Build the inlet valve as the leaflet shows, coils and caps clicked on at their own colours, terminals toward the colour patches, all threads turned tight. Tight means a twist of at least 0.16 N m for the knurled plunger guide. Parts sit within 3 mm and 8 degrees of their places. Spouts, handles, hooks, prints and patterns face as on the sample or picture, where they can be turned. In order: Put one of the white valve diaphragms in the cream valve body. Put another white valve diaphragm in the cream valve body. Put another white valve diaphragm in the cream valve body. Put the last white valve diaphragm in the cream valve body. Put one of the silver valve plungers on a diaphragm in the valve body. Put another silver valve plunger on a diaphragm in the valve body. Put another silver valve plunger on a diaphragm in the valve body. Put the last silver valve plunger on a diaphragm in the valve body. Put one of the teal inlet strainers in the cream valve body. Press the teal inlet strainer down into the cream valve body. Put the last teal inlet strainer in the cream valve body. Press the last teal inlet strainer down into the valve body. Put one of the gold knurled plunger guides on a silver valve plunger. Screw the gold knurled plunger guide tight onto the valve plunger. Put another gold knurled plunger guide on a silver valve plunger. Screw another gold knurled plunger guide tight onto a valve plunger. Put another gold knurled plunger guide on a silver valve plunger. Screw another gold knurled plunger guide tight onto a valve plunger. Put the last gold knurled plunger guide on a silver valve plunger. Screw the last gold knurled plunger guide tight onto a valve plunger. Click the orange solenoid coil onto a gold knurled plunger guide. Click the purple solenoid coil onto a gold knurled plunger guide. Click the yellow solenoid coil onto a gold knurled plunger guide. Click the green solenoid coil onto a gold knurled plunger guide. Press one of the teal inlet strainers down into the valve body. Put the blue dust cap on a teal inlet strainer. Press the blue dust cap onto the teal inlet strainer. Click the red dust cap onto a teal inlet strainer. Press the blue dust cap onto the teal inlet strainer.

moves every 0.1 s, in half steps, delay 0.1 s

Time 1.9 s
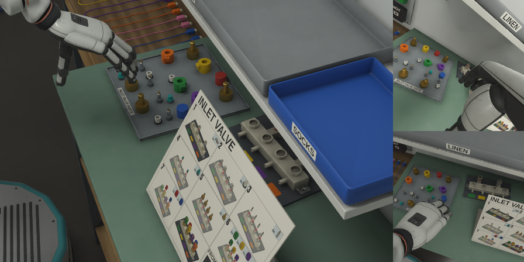C543 R438725548500600500598500521136t521485675i530648677m506649678r482650673l460647646e312652575

hold
R500504500
R500518500e500518500
R498536500e500536500
R498548500e500544500
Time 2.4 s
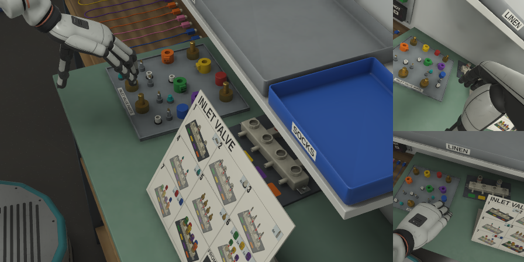C543 R438728548500600500598500521136t521485675i530648677m506649678r482650673l460647646e312653574

R500548500e500542500
R500544500e500542500
R500536500e500542500
R500524500e498540500
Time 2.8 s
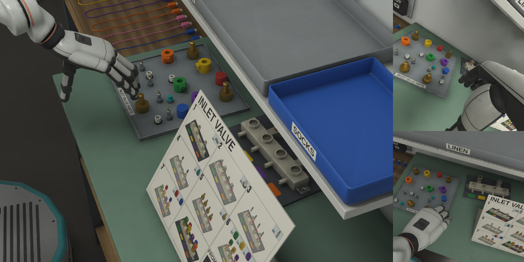C543 R438739548500600500598500521136t521485675i530648677m506649678r482650673l460647646e312662574

R498510500
hold
hold
R500502500
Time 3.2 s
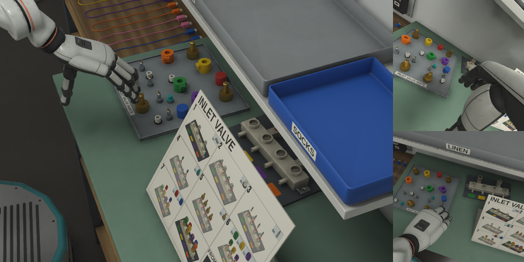C543 R438741548500600500598500521136t521485675i530648677m506649678r482650673l460647646e312668575

hold
hold
Ri498500500m500486500r500495501
Ri495500500m500451489r500467498l502482507
Ri493500499m502424457r502420471l506440504
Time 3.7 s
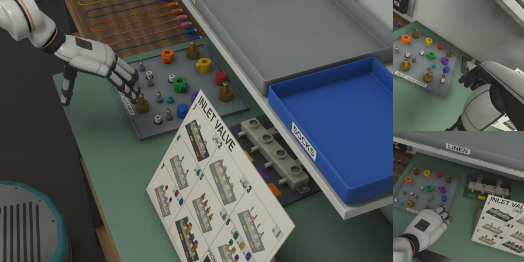C543 R438741548500600500598500521136t521485675i529648677m506645678r482648673l460647646e312667575

Ri494500499m503436437r503420436l510414471
Rm503470451r502454431l507437435
Rm501493478r502489461l503475443
Rm500498491l500501475
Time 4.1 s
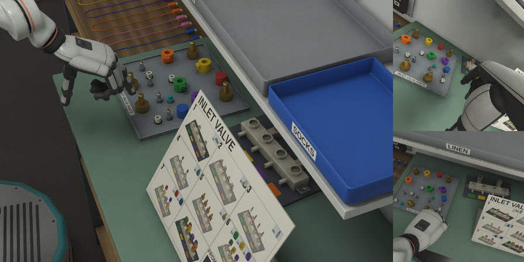C543 R438741548500600500598500521100t521484675i522648676m508563616r485557611l470555615e312667575

Rm500500493r501500497l501500495
Rr500500497l501500497
Rr500500497
Rr500500497l500500497
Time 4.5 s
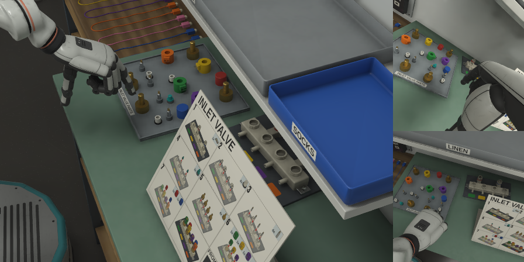C543 R438741548500600500598500521100t521484675i521648676m508562606r486556598l470554588e312667575

Rl500500498
Rr500501498l500501498
hold
Rt500504501i500488502
R502498502t500510501i500483502
R504498506502500500500t500512501i500483501
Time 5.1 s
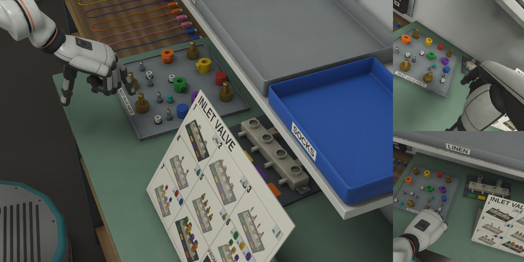C543 R438741548500600500598500521096t521485676i521644677m508562606r486557594l470556584e312667575

R508502510t500513500i500487500
R511504511502500500500t500512500i500487500
R513506515504500500500t500512500i500487500
R517508517506500500500t500512500i500487500
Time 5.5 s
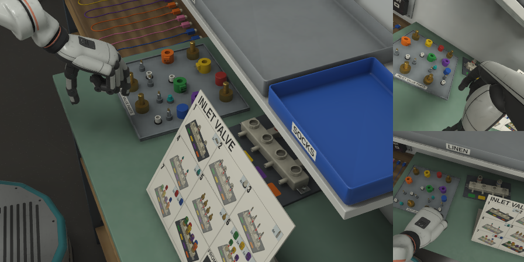C543 R440741550499600501598500521068t522503677i522622678m508562606r486557594l470556584e313667574

R521510521506500500500t500512500i500488500
R521510523506500500500t500511500i500488500
R523510527506500500500t500511500i500489500
R525512529508500500500t500510500i500495500
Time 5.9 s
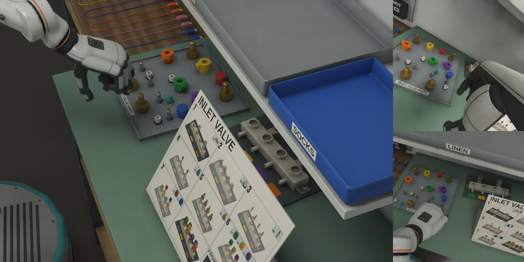C543 R444744554499600505598500521045t522518677i522606678m508562605r486557594l470556584e317667572

R530514533508502502500t500510500i500496500
R530514535508502500500t500505500i499500500
R530514537510500499500t500507499i500489498m500500499r500500498l500500499
R528512537510500499500t500501500i500499500m501500500r499500500l500499500
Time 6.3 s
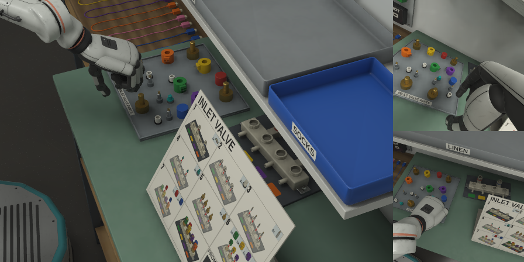C543 R451747562498599511598500521030t522529677i522601678m508562605r486557594l470556584e323667571

R530512537510500499500t500501500i499500500m500500501l500500501
R528510537510502499500t501517497i502486497m500500498r500501498l500500498
R528510539510502499500t500501500i500501500m500500501r500501500l501500500
R528510539508500500500t499498501i499505501m500500501r500500501
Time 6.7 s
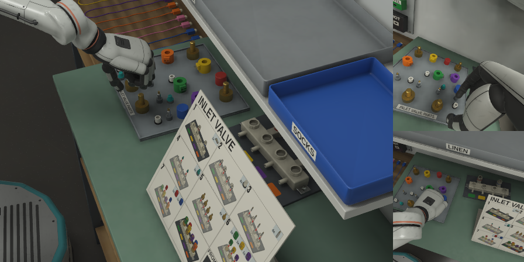C543 R458749570497598518598499520020t522536676i522594677m509562605r486557593l469556584e329668569

R528512537508500500500
R528510537510502499500
R528512539510502499500
R528512539510500499500
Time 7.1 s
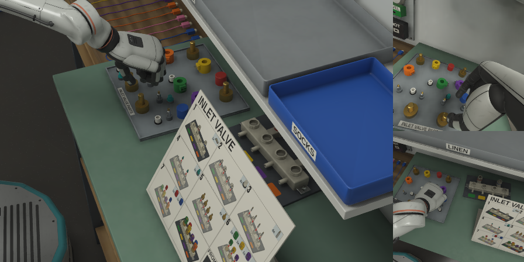C543 R465752580496597525598499520024t521534677i521598678m509562605r486557594l470555585e338669569

R526514537510500499500
R526514537510500499500
R526516537510500499500
R526516535510500499500
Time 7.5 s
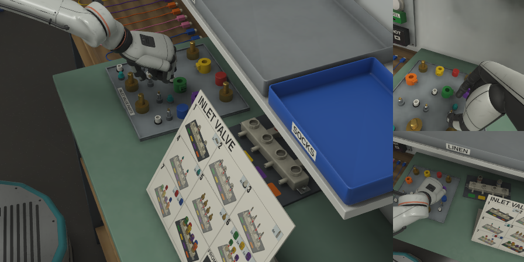C543 R470755588495595531598498520025t521534677i521598678m509562605r486557594l470555585e343670569

R524518535510502499500
R522518533508502500500
R519518529508500500500
R517516527
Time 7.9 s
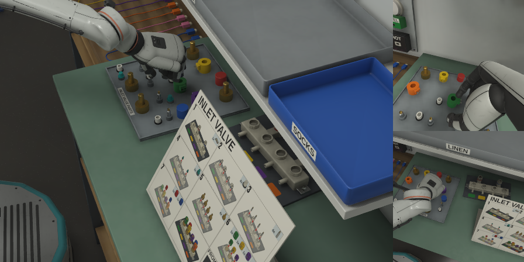C543 R476759596494593537598498520025t521534677i521598678m509562605r486557594l470555585e350672569

R513516523506500498500
R511512519506500498500
R509512514
R505510512504500500500
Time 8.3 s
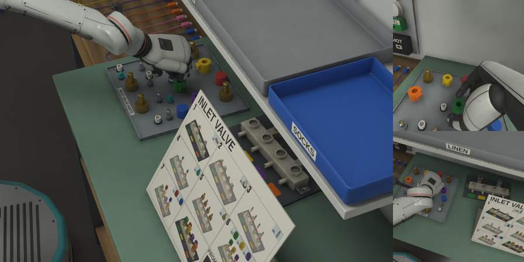C543 R480763602494591541598497520025t521534677i521598678m509562605r486557594l470555585e355674570

R503510510
R500506506
hold
R498498500
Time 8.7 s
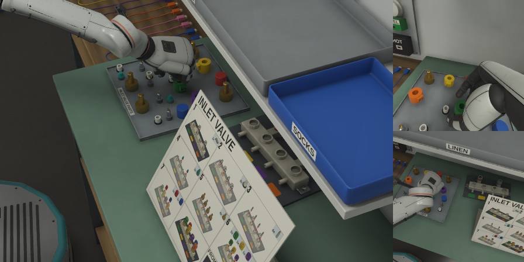C543 R481766604494590542598497520025t521534677i521598678m509562605r486557594l470555585e357675570

hold
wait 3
R496496498
hold
hold
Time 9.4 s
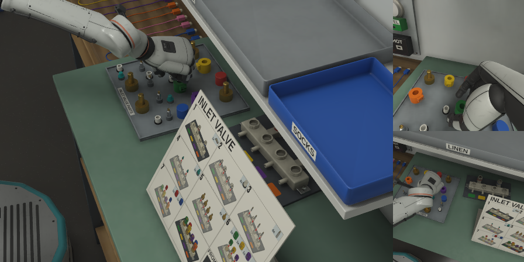C543 R481765604494590542598497520025t521534677i521598678m509562605r486557594l470555585e356675570

R498498500
hold
Rt501503500i500499500
R498504504t500506500i500493500
R496514508t500506500i500490500
R495524514t500505500i500495500
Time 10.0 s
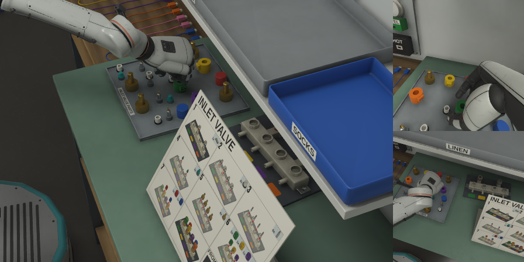C543 R481767605494590542598497520016t521539677i522592678m509562605r486557594l470555585e357675570

R495528516t500505500i500496500
R495528516t500501499
R497524514t500504499i500493499m500500498r500500498l500501498
R497518510t499500500i500499500m499500500r500500499l500501500
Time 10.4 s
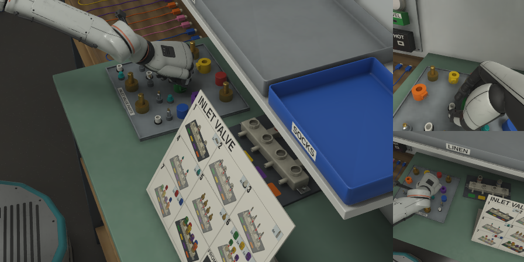C543 R480772608494590542598497520011t521543676i522588678m509562605r486557594l470555584e358675571

R496514508t500503500i500497499m500500499l500500499
Rt500500501i500503500m500500501r500500501l500499501
R498500500
hold
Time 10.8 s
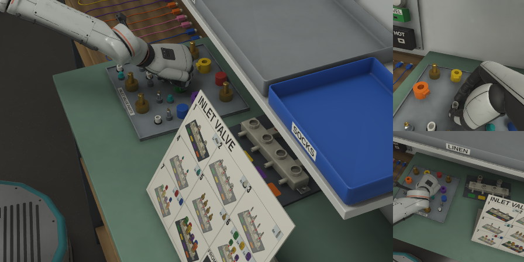C543 R480775610494590542598497520008t521545677i522587678m509562605r486557593l469555584e359676571

hold
R498498500500502498500t500506500i500497501
hold
R498498498500504500500t500507500i500495500
Rt500506500i500493500
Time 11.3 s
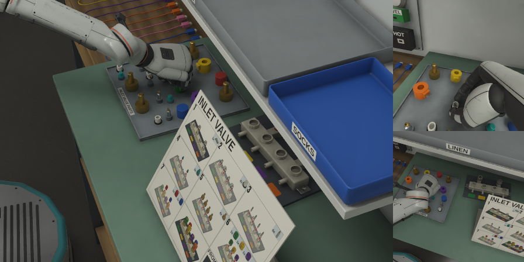C543 R480775610495590542598496519004t521549677i522586679m509562605r486557594l469555584e358676571

R498498500500502500500t500502499i500497499
R498498500500502500500t500505498i501494498m500500499r500500499l501501499
R496496500t501509497i502491497m500500496r500500496l501501497
R498492498500502500500t501512497i502490497m500499495l501501496
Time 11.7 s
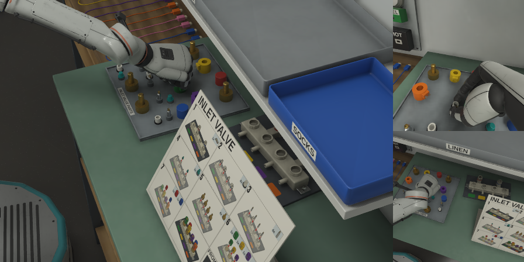C543 R480775610496590542598496517001t521550677i522583678m509562605r486557593l470556584e358675572

R498482498500506500500m500500495r500500496l501501496
R498472498500512500500i501489497m500500495r500500496l501501496
R498460498498524500500m500500496r500501496
R500458498498532500500m500500496r500501496l500501497
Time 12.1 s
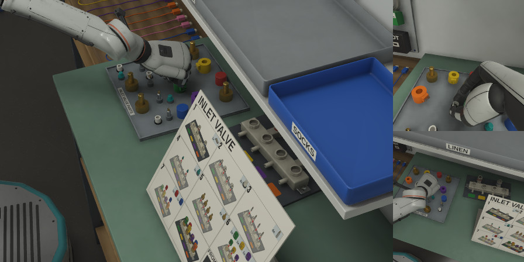C543 R480772610498590543599496512000t521551677i523583679m509562599r486557588l470557579e355674572

R500462498498532498500m500500496r500501496l500501497
R500470498498530500500m500500496r500501496l500501497
R502472500498528500500m500500496r500501496l500501497
R502476500498526500500m500501496r499501497
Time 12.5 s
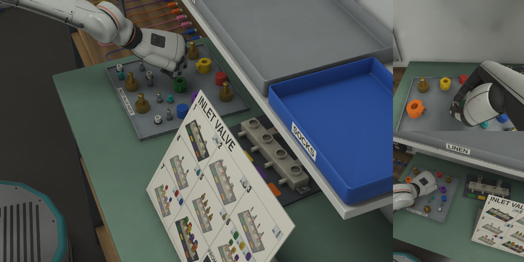C543 R481764609509591541599497485000t521551677i522583679m509562593r486558582l469558574e345671574

R502482498498526500500
R502490498500528500500m500501498r499502499l500501499
R502492500500528500500
R502492500500528500500
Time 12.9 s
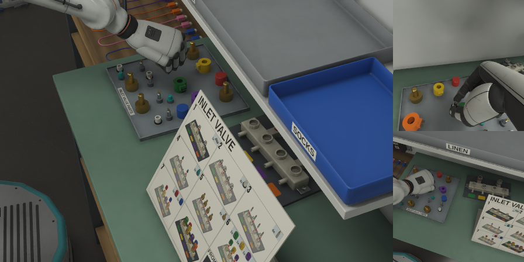C543 R482761609516591539595497468001t521551677i522583679m509564590r486559580l469559573e343670575

R502494498500528500500
R502498496500532500500
R502498496500534500500
R500498496500542500500
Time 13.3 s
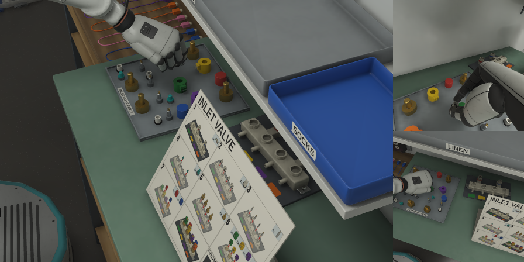C543 R483759608525590535585497447001t521551677i522583679m509564589r485560580l469560572e342670577

R500498496500548500500
R502498496500544500500
R502500496500538500500
R500504498498528500500
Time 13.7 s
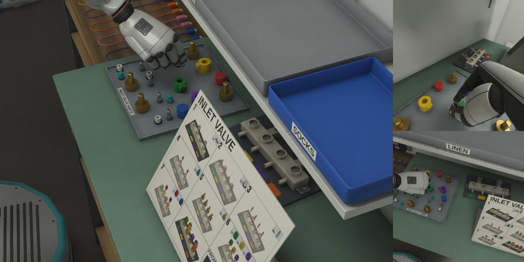C543 R484759607536590525561497421001t521551677i522583679m509564589r485560580l469560572e346671581

R498504498498518502500
hold
R498500498500502500500
hold
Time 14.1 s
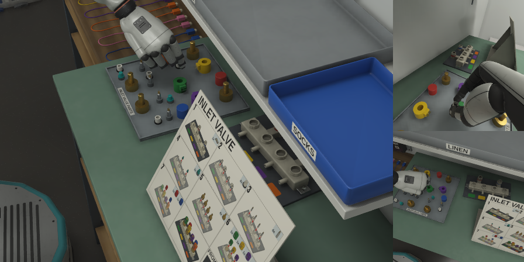C543 R484759606538590520552497415001t521551677i522583679m509564589r485560580l469560572e348672583

hold
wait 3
R498500498
hold
hold
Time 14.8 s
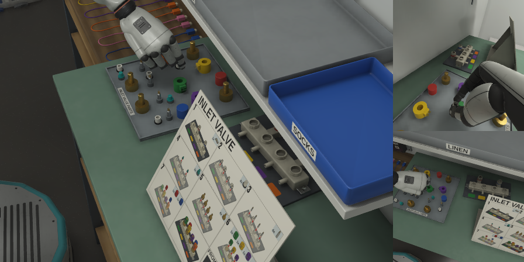C543 R484760606538590520552497415001t521551677i522583679m509564589r485560580l469560572e348672583

hold
B501497500
B504489500
B508477500
B512466500
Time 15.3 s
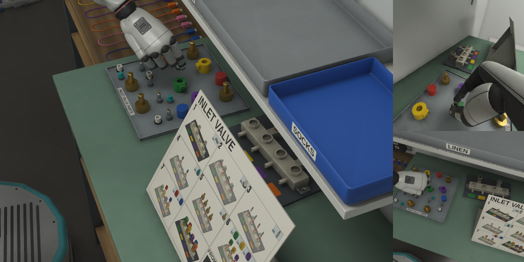C543 R485760605539590520552496415001t521551677i522583679m509564589r485560580l469560572e349672581

B515457500
B517450501
B519444501
B520440500
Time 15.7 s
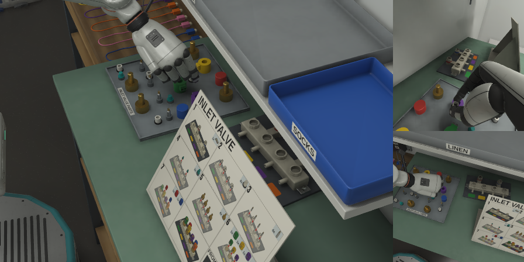C543 R495760588539590520552496415001t521551677i522583679m509564589r485560580l469560572e359672565

B520439500
B520440500
B519444500
B518449500
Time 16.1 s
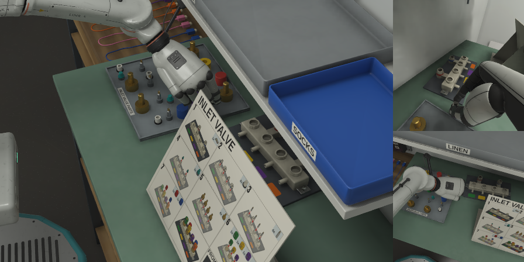C543 R510760564538590520552497415001t521551677i522583679m509564589r485560580l469560572e373672540

B516455501
B513463501
B508474500
B505485500
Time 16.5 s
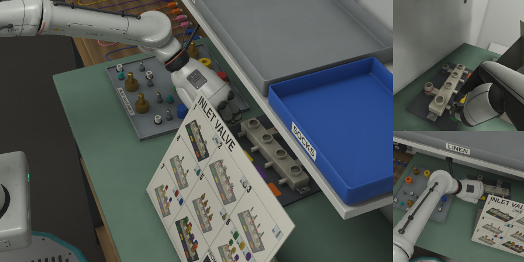C543 R522760545538590520552497415001t521551677i522583679m509564589r485560580l469560572e386672520

hold
hold
hold
hold
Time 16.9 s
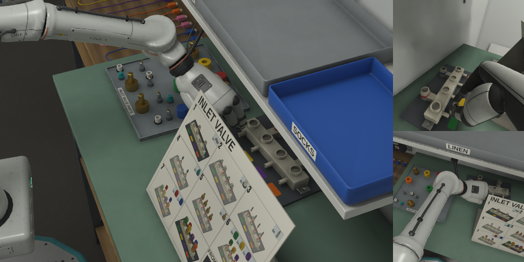C543 R523760543538590520552497415001t521551677i522583679m509564589r485560580l469560572e386672519

hold
R508494496502500498500
R522490493504498496500
R541494484506498492500
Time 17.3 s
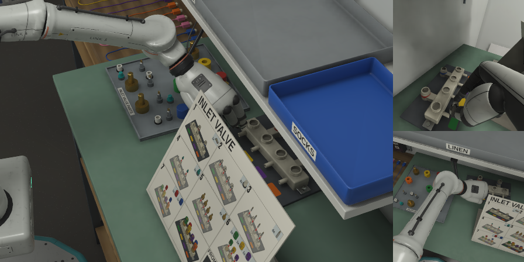C543 R524760543539590520552497415001t521551677i522583679m509564589r485560580l469560572e387672519

R557500475505502488500
R570504459507508488500
R575504442507514488500
R571504431506520490500
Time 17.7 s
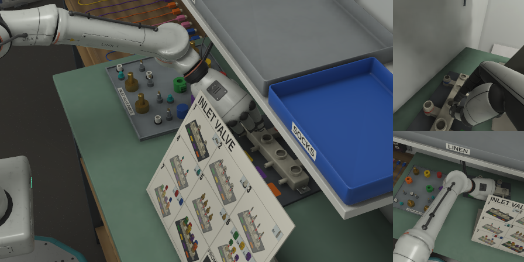C543 R536760538545586524551497414001t521551677i522583679m509564589r485560580l469560572e394675519

R564502423502526492500
R554500419498528500500
R546502420496528506500
R533502432495520512500
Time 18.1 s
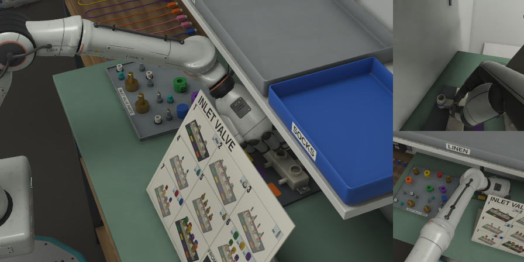C543 R551761521551584517535498406001t521551677i522583679m509564589r485560580l469560572e406681518

R522504449493514516500
R510506467495508512500
R503510484496504508500
R500504492
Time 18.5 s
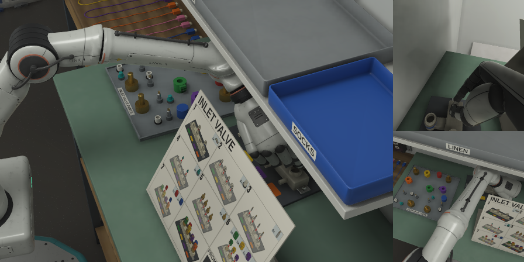C543 R556763509543590508525497403001t521551677i522583679m509564589r485560580l469560572e416689518

hold
hold
hold
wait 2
R498496500
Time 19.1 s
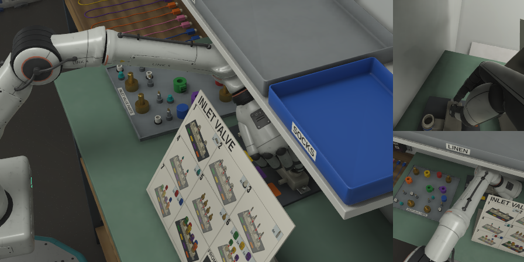C543 R556763509542590507524497403001t521551677i522583679m509564589r485560580l469560572e416689518

hold
hold
hold
R498502500
R496506500
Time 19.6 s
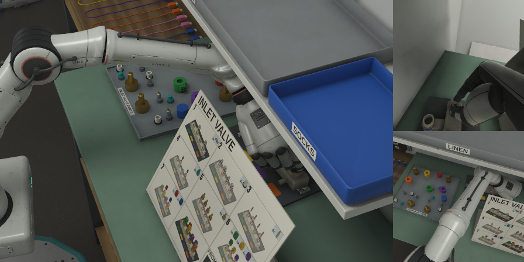C543 R556763509542590507524497403001t521551677i522583679m509564589r485560580l469560572e416689518

R496508500
R498506500
R498508500
R498508500
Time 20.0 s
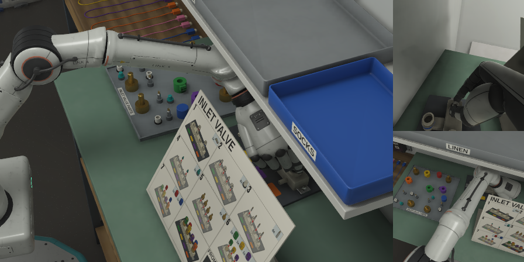C543 R556765509542590507524497403001t521551677i522582679m509564589r485560580l469560572e416689518

hold
R500502498500500502500
hold
hold
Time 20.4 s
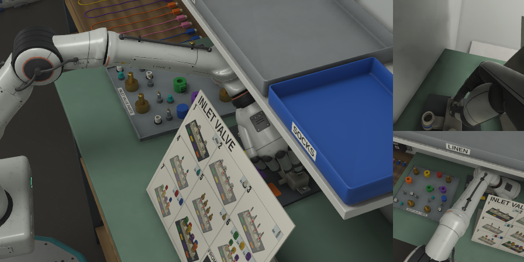C543 R556766509541591508524497403001t521551677i522583679m509564589r485560580l469560572e417689518

R498500500500498500500t501509497i501492497
Rt500503499i500497499
R498498498500498498500t500499500i500501500
R500498498500498498500t500498500i500501500
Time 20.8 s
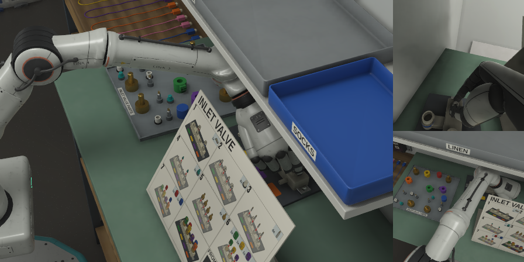C543 R556766509541591508525497403002t521551677i522583679m509564589r485560580l469560572e417689518

R500498498500496500500t500498500i500502500
R498498500t500497500i500502500
R492488506t500494500i499505500m500499502r500499502l500499502
R487480517500502498500t500488500i499509500m500501505r501496504l501497506
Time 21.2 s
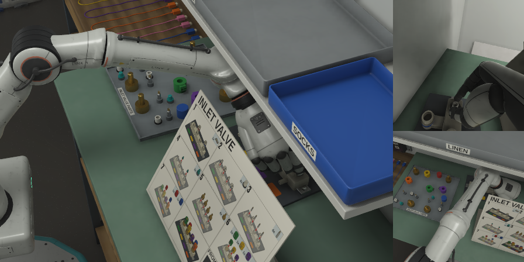C543 R556766509541591509527497404006t521548677i522586679m509564589r485560580l469560572e416689517

R476476535502504496500t500486499i499512499m500499506r500498508l501498504
R462482554502506494500t500491499m499498511r500499506l501498507
R445488571502506492500t500496500r500500504
R432494581502506492500m500500507r500500503l501499505
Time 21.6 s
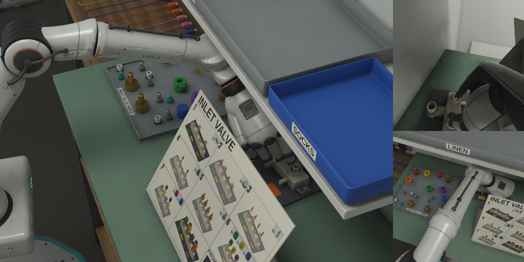C543 R550762518545589508524497403024t521534676i521598678m509561600r486557588l469557580e411685520

R422498586502500494500r500500503l501499503
R418502580502494498500t500501500m500501503r500500503
R411504570502488500500r500500503
R407506558500482502500l500500501
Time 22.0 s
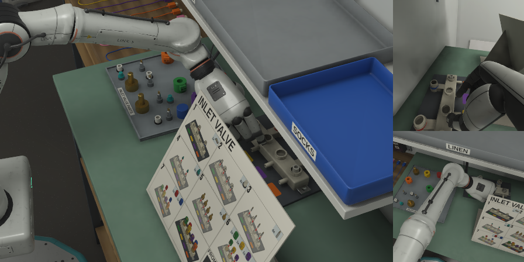C543 R533762536549586510525497403025t521534677i521599678m509562605r486557592l470555584e400679524

R406506544500476506500
R406506535498472508500r500500501
R403506531498472508500
R403506527498474508500
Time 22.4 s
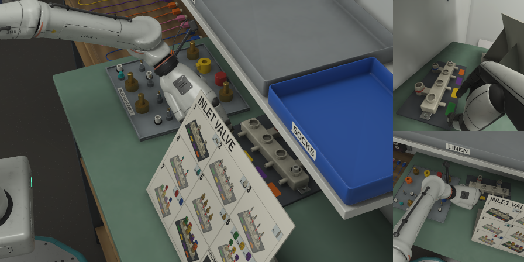C543 R512763547545588517542496409025t521534677i521599678m509562605r486557594l469555585e383671520

R399506527498476508500
R395504529498480508500
R389504533498486506500
R392504537498492506500
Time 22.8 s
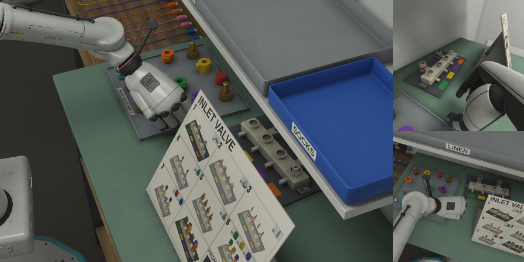C543 R489765554538590522556496417025t521534677i521599678m509562605r486557594l469555585e367668513

R404502535
R421502530
R445504523
R463504518
